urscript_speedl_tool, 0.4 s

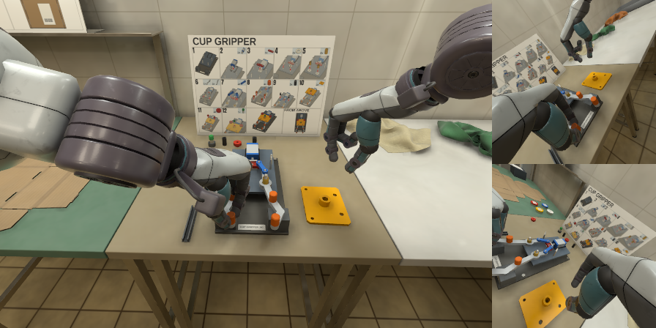R 204 278 393, 0 100 0, -48 0 88, 11, tips 21 36 153, 23 79 155, 8 55 93. L -30 322 281, 3 100 4, -52 5 -85, 0, tips 22 -43 153, 25 -71 154, 9 -55 79. Base. Camera 392, 0 60 80, 100 0 0

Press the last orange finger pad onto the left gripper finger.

speedl(in_tool([0.000, 0.000, 0.000, 0.00, 0.00, 0.00]), a=5) # right
rq_move(232) # right
set_thumb([0.000, 0.000, 0.000]) # right
set_index([0.000, 0.000, 0.000]) # right
set_middle([0.000, 0.000, 0.000]) # right
speedl(in_tool([0.000, 0.000, 0.005, 0.00, 0.00, 0.00]), a=5) # left
rq_move(255) # left
set_thumb([0.000, 0.000, 0.000]) # left
set_index([0.000, 0.000, 0.000]) # left
set_middle([0.000, 0.000, 0.000]) # left
set_base([0.000, 0.000, 0.000])
